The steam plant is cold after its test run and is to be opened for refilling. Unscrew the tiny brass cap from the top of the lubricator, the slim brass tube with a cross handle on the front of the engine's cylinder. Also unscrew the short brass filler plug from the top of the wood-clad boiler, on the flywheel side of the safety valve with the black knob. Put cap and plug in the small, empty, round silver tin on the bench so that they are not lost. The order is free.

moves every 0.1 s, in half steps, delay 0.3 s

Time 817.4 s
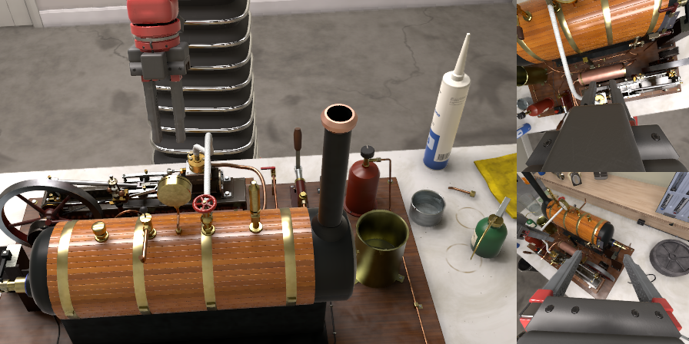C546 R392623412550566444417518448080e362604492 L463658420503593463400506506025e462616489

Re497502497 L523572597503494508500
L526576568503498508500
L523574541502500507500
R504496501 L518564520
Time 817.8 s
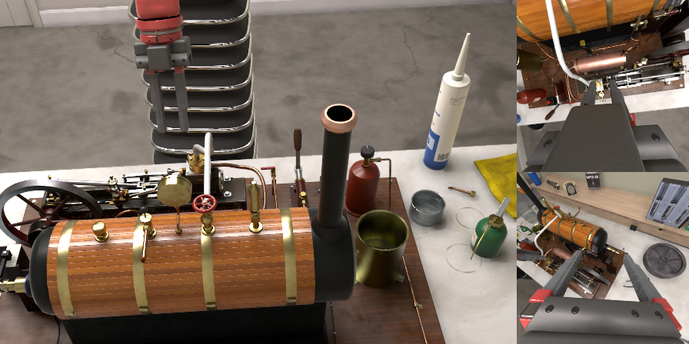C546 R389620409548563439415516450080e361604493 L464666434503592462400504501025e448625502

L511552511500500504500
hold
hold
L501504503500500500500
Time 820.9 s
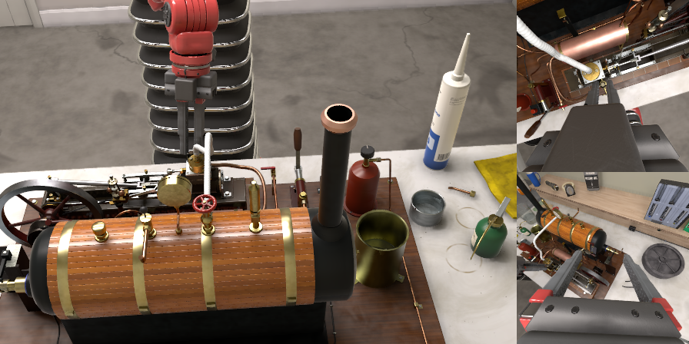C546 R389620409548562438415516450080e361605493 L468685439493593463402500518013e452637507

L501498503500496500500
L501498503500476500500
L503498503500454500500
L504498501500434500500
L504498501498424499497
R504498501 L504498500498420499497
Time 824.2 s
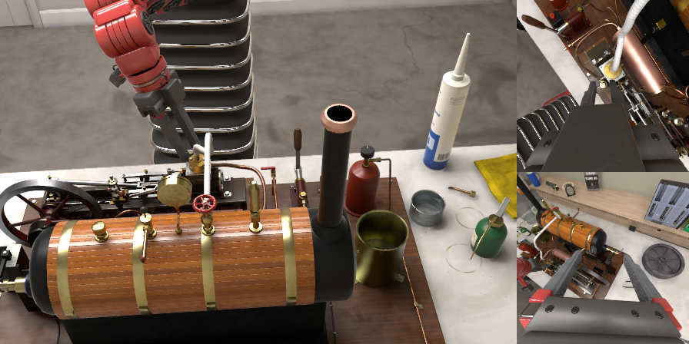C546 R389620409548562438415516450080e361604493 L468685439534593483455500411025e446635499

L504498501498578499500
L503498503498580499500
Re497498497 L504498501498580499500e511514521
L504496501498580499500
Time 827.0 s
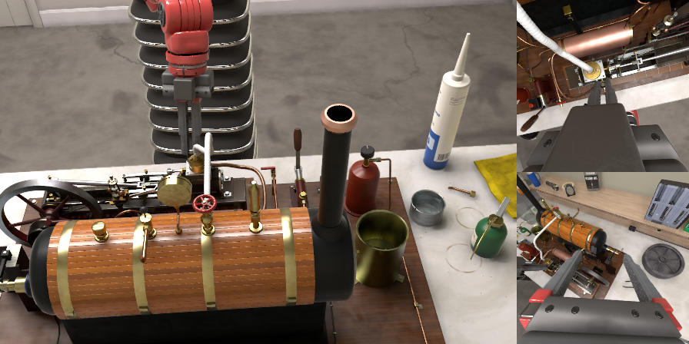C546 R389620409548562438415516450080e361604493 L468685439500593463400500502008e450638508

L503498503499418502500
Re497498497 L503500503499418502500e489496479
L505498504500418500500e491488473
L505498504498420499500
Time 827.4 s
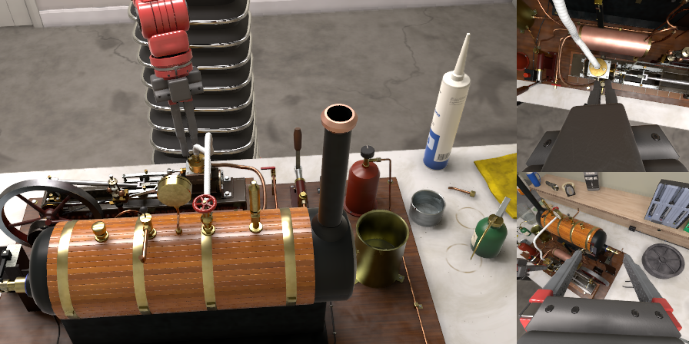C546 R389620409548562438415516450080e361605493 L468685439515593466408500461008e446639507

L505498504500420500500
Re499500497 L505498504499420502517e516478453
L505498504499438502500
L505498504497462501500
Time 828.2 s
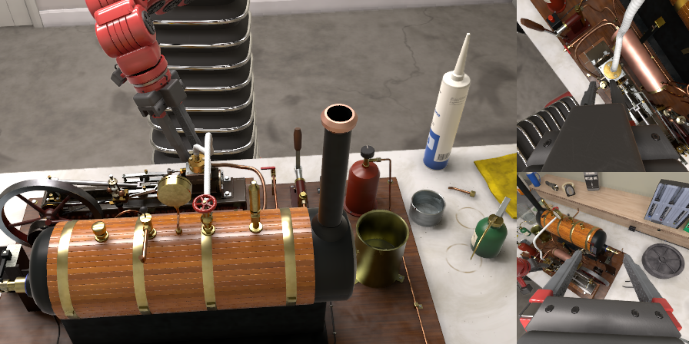C546 R389620409548562438415516450080e361605493 L468685440534593483455500411025e446635498

L499498502500564500500
Re498498499 L502496501500574500500e495512541
L504498501500580500500
Re497498497 L503500503500580500500e505518527
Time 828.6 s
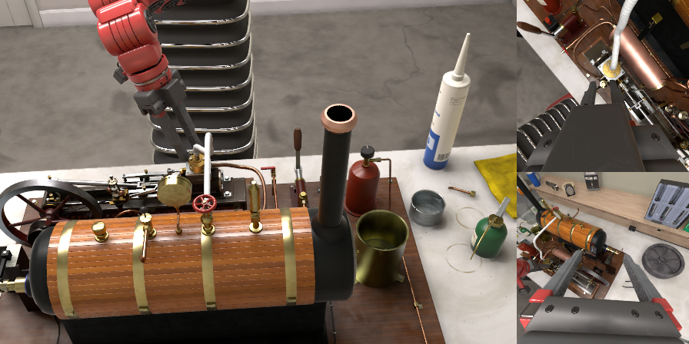C546 R389620409548563438415516450080e361605493 L468685440530593478441500419025e445635502

L503498499498582499500
L504498501498580499500
L501498503498582499500
L503498503500580500500
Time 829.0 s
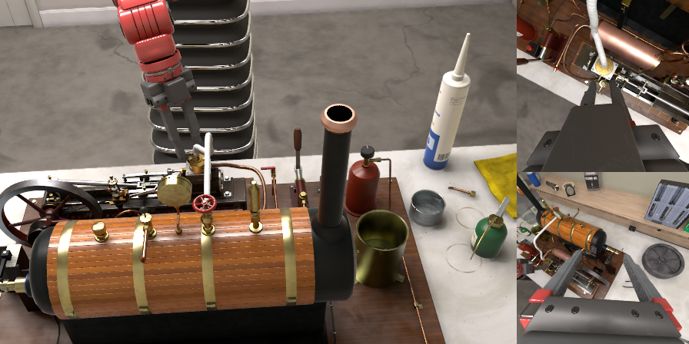C546 R389620409548562438415516450080e361604493 L468685439518593468413500450025e445637507

L501496503501582498500
L502496501501580498497
L502496501498562499500
L502498501498538499500
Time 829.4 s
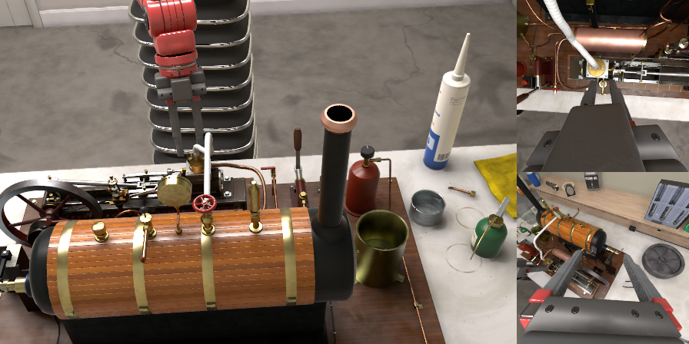C546 R389620409548562438415516450080e361605493 L468685440503593463400500491025e449637508

L502498501500518500497
L501498503500506500497
L503498503500502500497
L501498503500500500497
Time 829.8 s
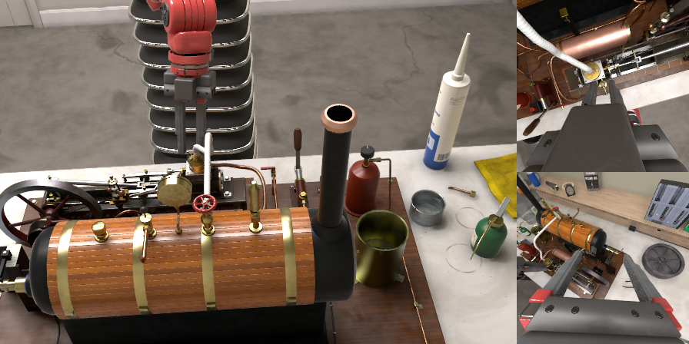C546 R389620409548562438415516450080e361605493 L468685439494593463402500517021e452637507

L501498503500500500497
L501498503500500500497
L501498503500500500497
L501498503500500500497
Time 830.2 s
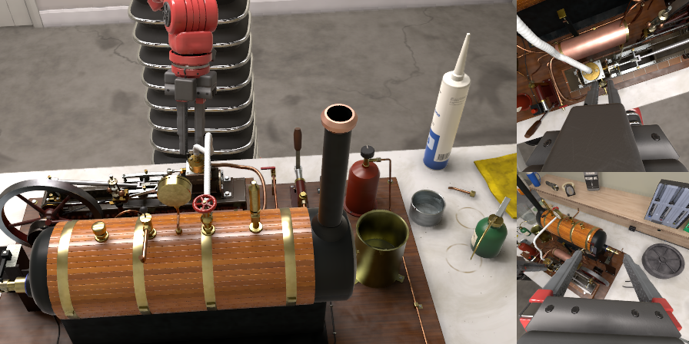C546 R389620409548562438415516450080e361605493 L468685439493593463402500518015e452637507

L501498503500500500497
hold
L501498503499500502497
hold
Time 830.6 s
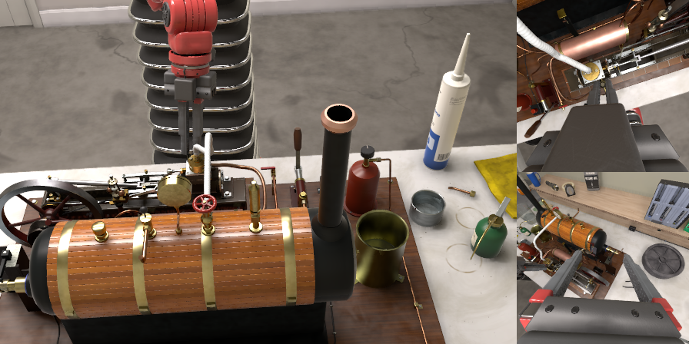C546 R389620409548562438415516450080e361605493 L468685439494593463402500518009e452637507

hold
L501498503500498500500
L501498503500480500500
L503498503500458500500
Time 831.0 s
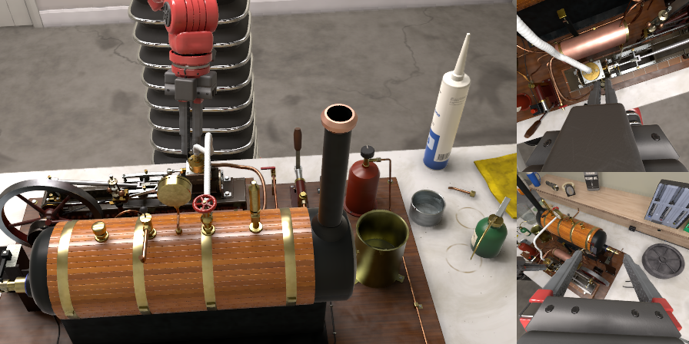C546 R389620409548562438415516450080e361605493 L468685439493593463402500518008e452637507

L503498503500436500500
L503498503500426500500
L504498501500422500500
L504498501500420500500
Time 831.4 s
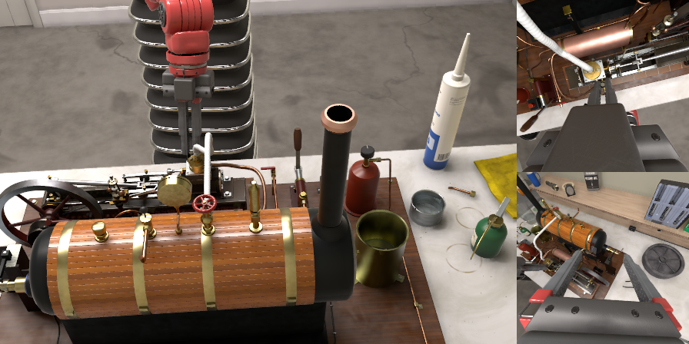C546 R389620409548562438415516450080e361605493 L468685439500593462400500502008e450637508

L503498503499418502500
L505498504499418502500e486496480
L503498503497418501500
L505498504497420501500
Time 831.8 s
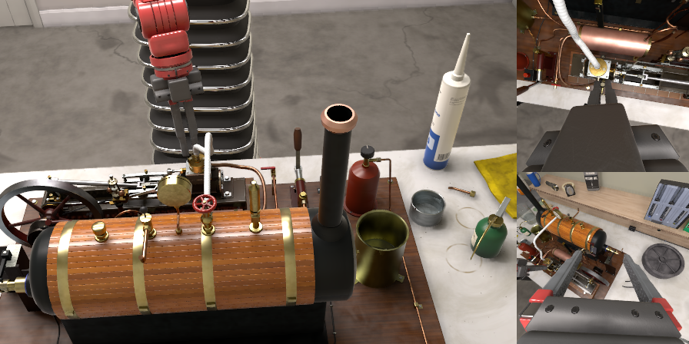C546 R389620409548562438415516450080e361605493 L468685439515593466408501461008e446638507

L505498504499420502500e506482457
L505498504499420502500
L505498504500438500500
Le513486473
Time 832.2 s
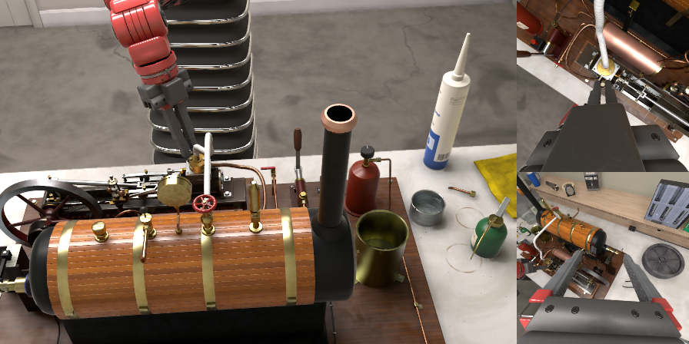C546 R389620409548562438415516450080e361605493 L468685439529593477437501422008e445637503

hold
L505498504499494502500
hold
hold
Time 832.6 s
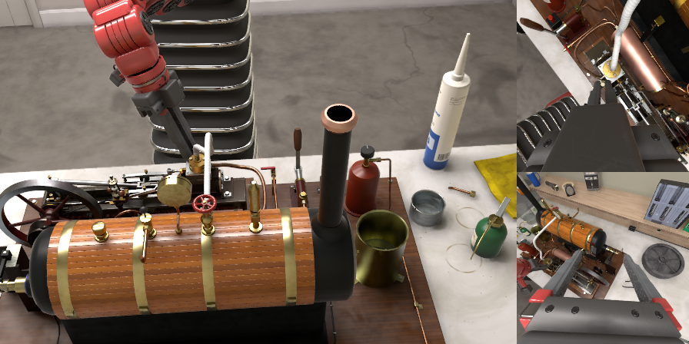C546 R388620409548562438415516450080e361605493 L468685439534593483455501411008e446635498

L503498503
hold
hold
hold
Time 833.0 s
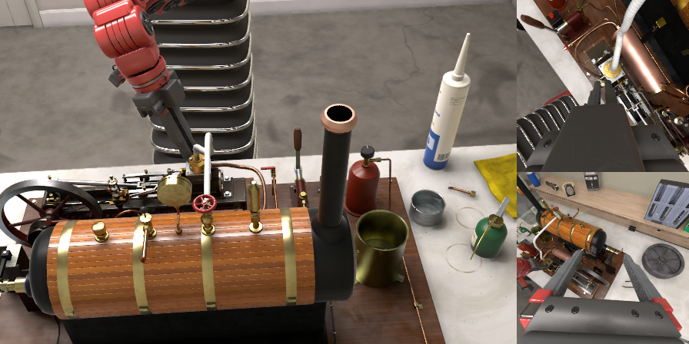C546 R389620409548562438415516450080e361605493 L468685439534593484456500410008e446634498

L503498503500500500517
hold
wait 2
L501498503500502500500
L501498503500516500500
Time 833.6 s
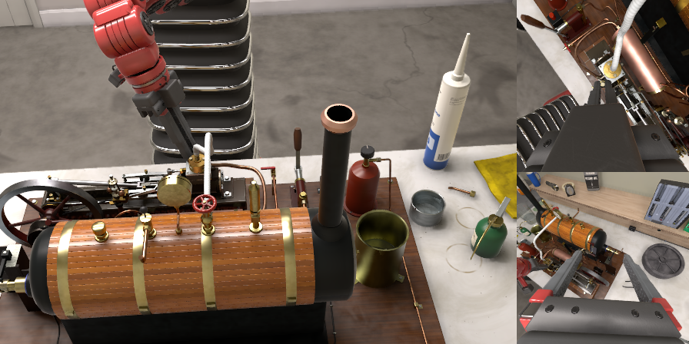C546 R389620409548562438415516450080e361605493 L468685439534593484456500410019e446634498

L501498503500538500500
L503498503500560500500
Re499500497 L504496501500574500500e493516540
L504496501498578499500
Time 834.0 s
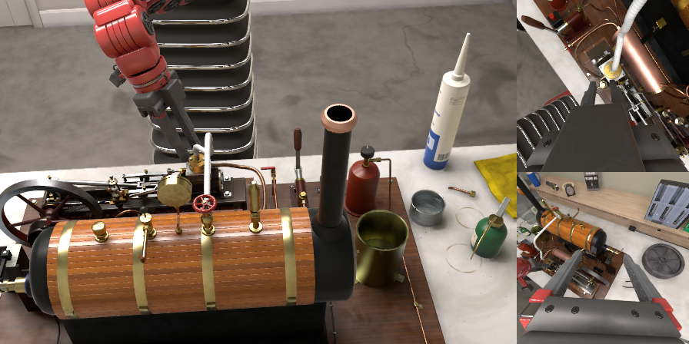C546 R389620409548562438415516450080e361605493 L468685439533593483453500412025e446635499

L501500503500580500500
Re498498499 L502498501498580499500e510514523
L504496501498580499500
L501498503498582499500
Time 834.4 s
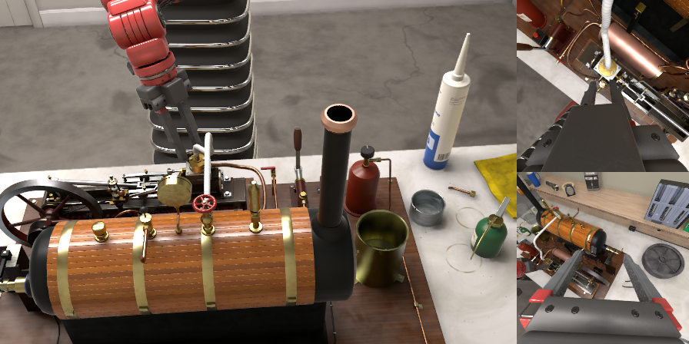C546 R389620409548562438415516450080e361605493 L468685440524593472424500435025e445637506

L503498503500582500500
L502498501501582498500
L502496501500580500497
L502496501498566499500
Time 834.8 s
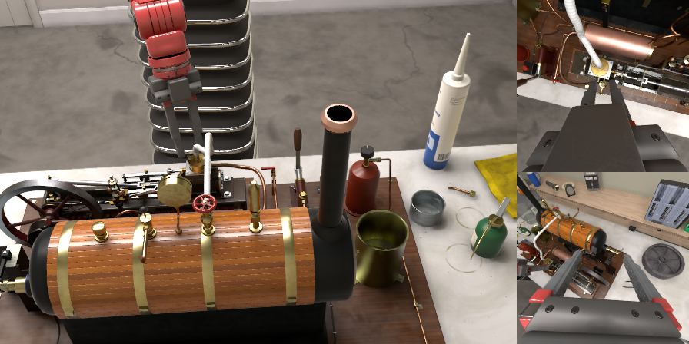C546 R389620409548562438415516450080e361604493 L468685439510593464404500473025e447638509

hold
L501498503498522499497
L501498503500508500500
L501498503500502500497
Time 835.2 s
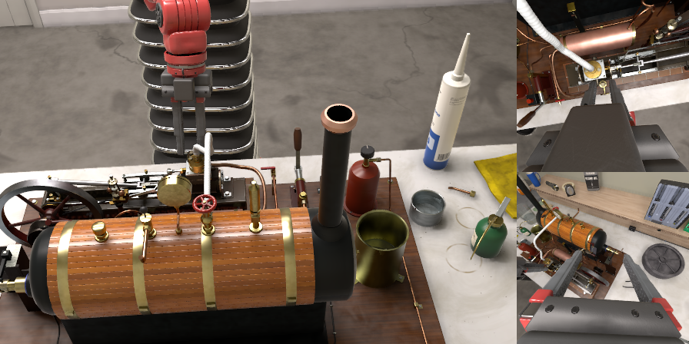C546 R389620409548562438415516450080e361604493 L468685439495593463401500512022e452637507

hold
L501498503500500500497
hold
L501498503500500500497
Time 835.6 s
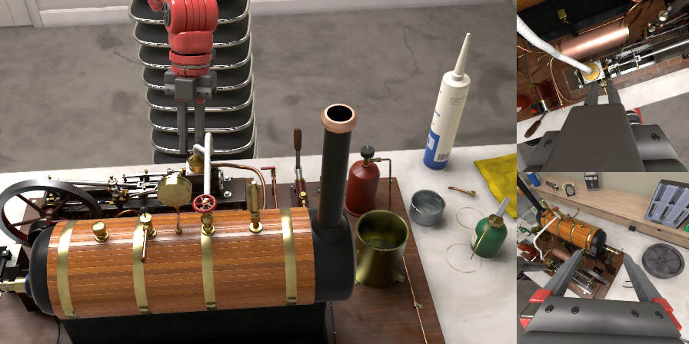C546 R389620409548562438415516450080e361604493 L468685439493593463402500518014e452637507

hold
L501498503500500500497
hold
L501498503500486500500
L503498503500462500500
L503498503500440500500
L503498503500426500500
L504498501500422500500
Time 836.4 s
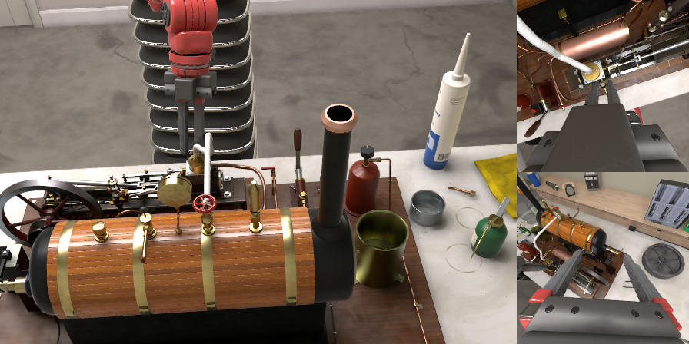C546 R389620409548562438415516450080e361604493 L468685439495593463401500515014e451637507

L504498501499420502500
L504498501499420502500
L503498503499420502500
L503498503499420502500e491488477
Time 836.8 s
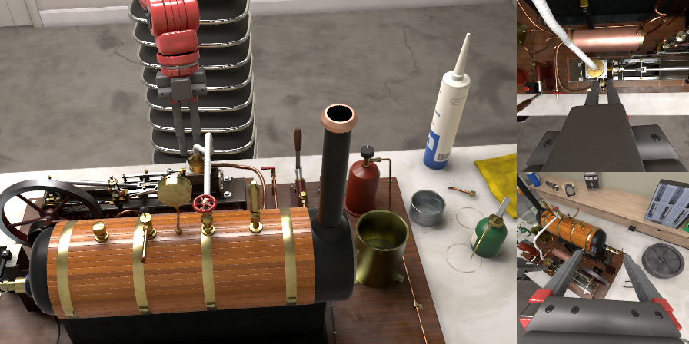C546 R389620409548562438415516450080e361604493 L468685439509593464402501478014e447638508

L503498503497418501500
L505498504498418499500
L505498504498418499511e513480454
L505498504499434502500
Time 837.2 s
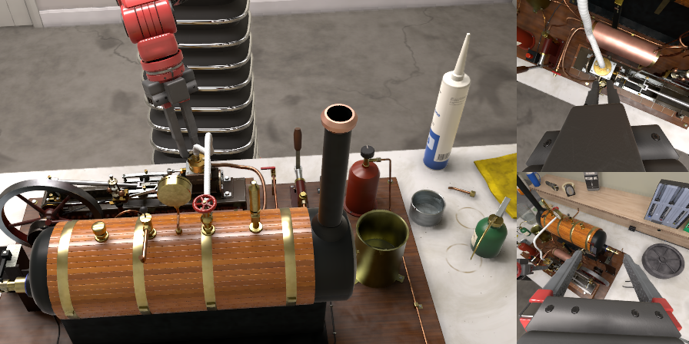C546 R389620409548562438415516450080e361604493 L468685439523593471420501440014e445637505

L506496502497458501500
hold
hold
L500498504500512500500
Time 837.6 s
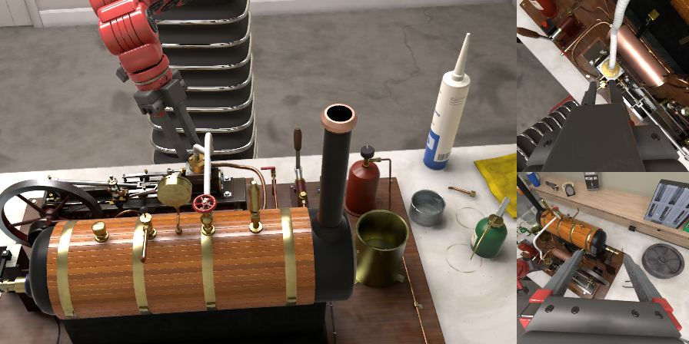C546 R389620409548562438415516450080e361605493 L468685439533593482450501413025e446635499

L501498503502538501500
L499498502502560501500
Re499498497 L502498501499574502500e493512540
L502496501497578501500
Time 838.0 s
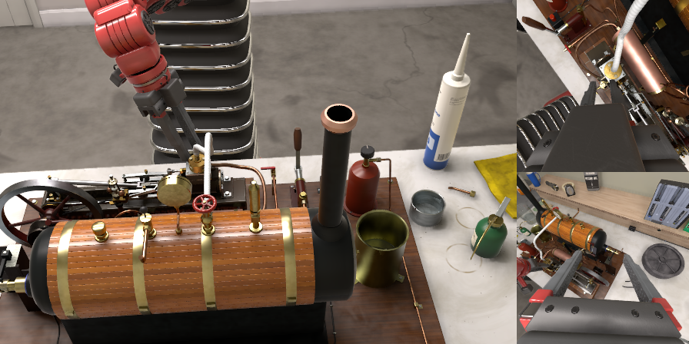C546 R389620409548562438415516450080e361605493 L468684440533593482453500412025e446635500

Re500498500 L503500503498580499500e503520531
L502498501498580499500
L502498501499580497500
L501498503501582498500
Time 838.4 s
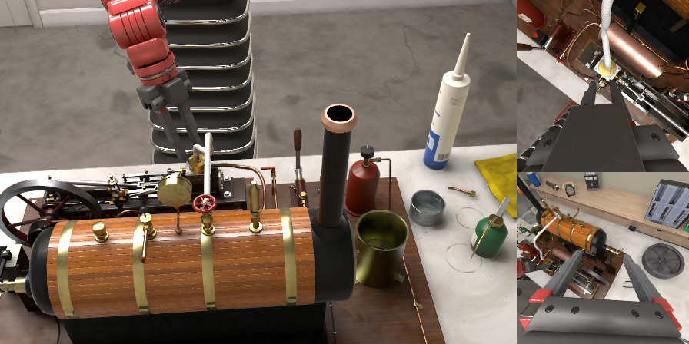C546 R389620409548562438415516450080e361604493 L468685440524593472424500435025e445636506

L503498503501582498500
L501496503500582500500
L502496501500580500497
L502496501498566499500
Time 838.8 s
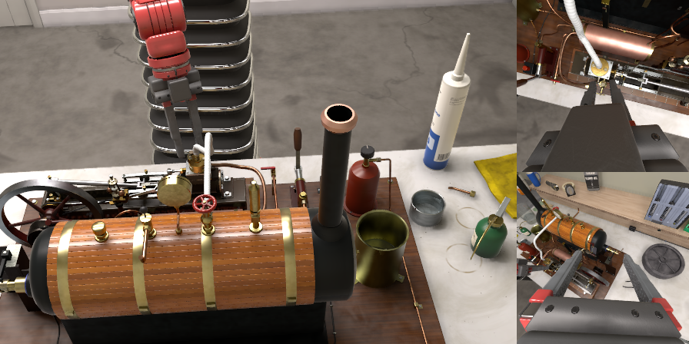C546 R389620409548562438415516450080e361604493 L468685439510593464404500473025e447637509

hold
L501498503498522499497
L501498503500508500500
L501498503500502500497
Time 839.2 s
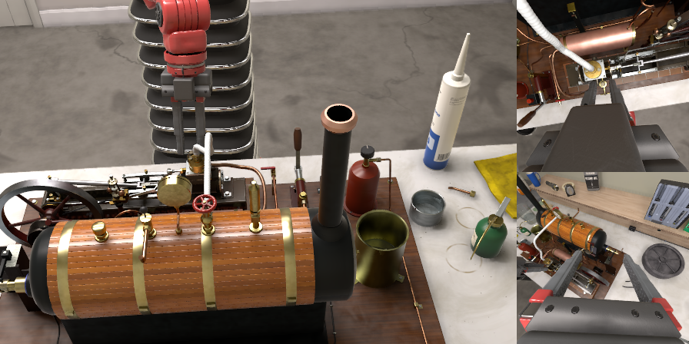C546 R389620409548562438415516450080e361604493 L468684439495593463401500512022e452637507

hold
L503498503500500500497
hold
L503498503500500500497
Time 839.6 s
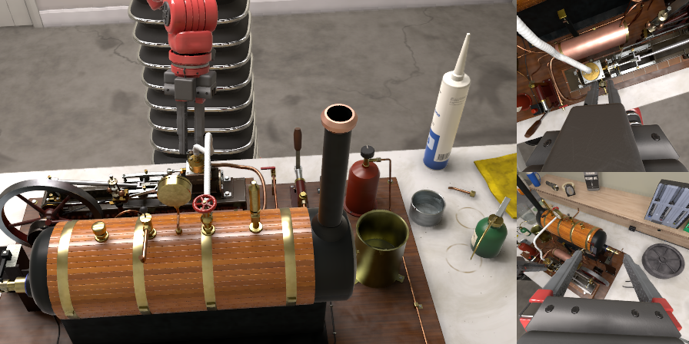C546 R389620409548562438415516450080e361604493 L467684439493593463402500518016e452637507

hold
L501498503500500500497
hold
hold
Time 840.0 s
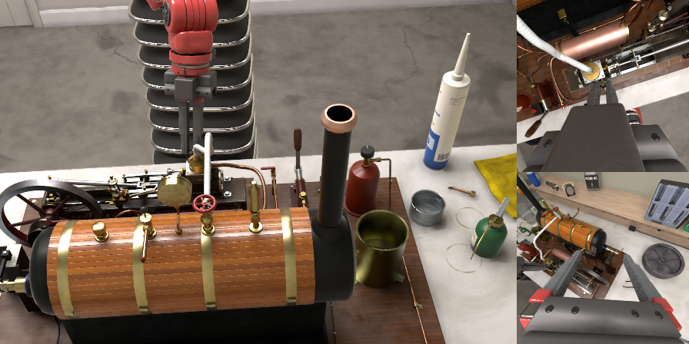C546 R389620409548562438415516450080e361604493 L468685439494593463402500518010e452637507

hold
L502498501499484502500
L502498501500462500500
L504498501500440500500
L504498501500428500500
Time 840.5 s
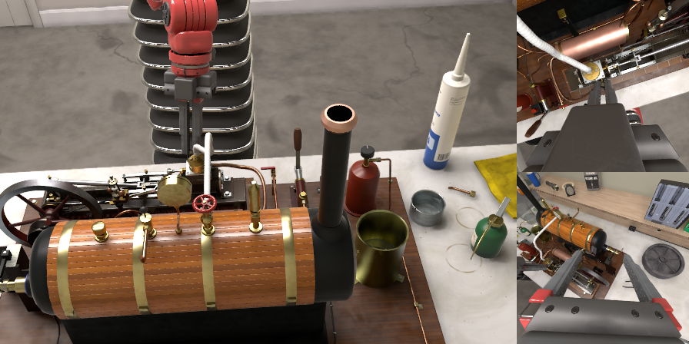C546 R389620409548562438415516450080e361604493 L468685439494593463402500518008e452637507

L504498501500422500500
L504498501499420502500
L504498501499418502500
L504498501497418501500
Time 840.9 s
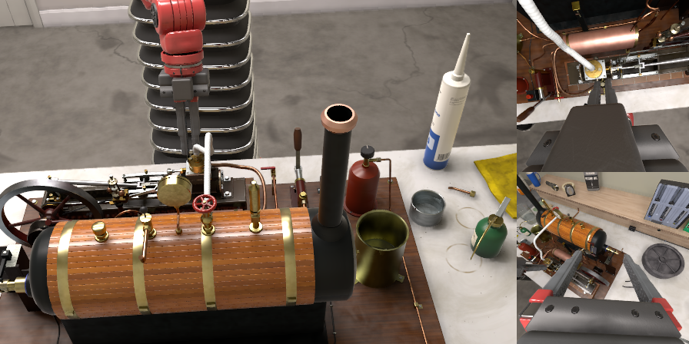C546 R388620409548562438415516450080e361604493 L468685439505593463401501489008e448638508

L505498504497420501500
Re499498497 L505498504497420501500e499486470
L505496504499420502500
L505492504499418502500
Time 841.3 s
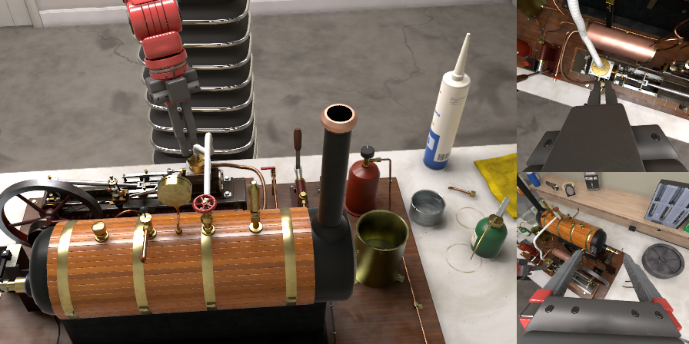C546 R389620409548562438415516450080e361604493 L468684439520593469415501448008e445638506

L505490504500434500500
L505490504498456499500
hold
hold
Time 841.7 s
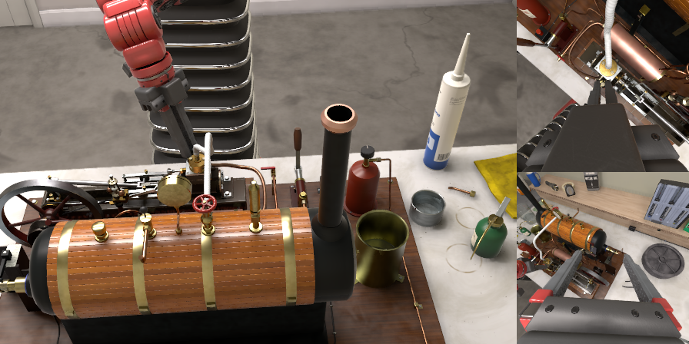C546 R389620409548562438415516450080e361604493 L468684439531593480444501417008e445635500

hold
hold
hold
L502500501500502500497
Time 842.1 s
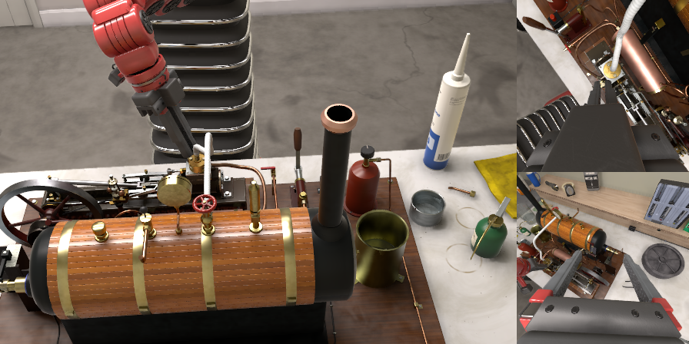C546 R388620409548562438415516450080e361604493 L468684439534593483456500410008e446635498

L502500501
L502500501500500500521
hold
hold
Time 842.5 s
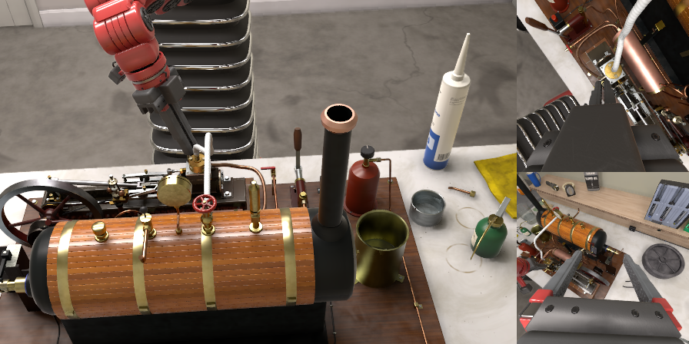C546 R389620409548562438415516450080e361604493 L468683440534592483456500410004e446635498

hold
L501498503499502502500
Re499500497 L501500503499518502500e502496511
L501504503499544502500
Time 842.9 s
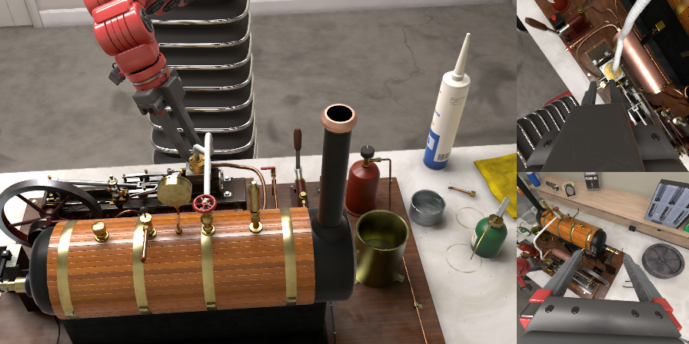C546 R389620409548562438415516450080e361604493 L468683439534592483456500410025e446635498

Re501500498 L501506503500566500500e495514541
L501504503500580500500
L503502503500586500500
Re498498499 L503502503500588500500e508520529
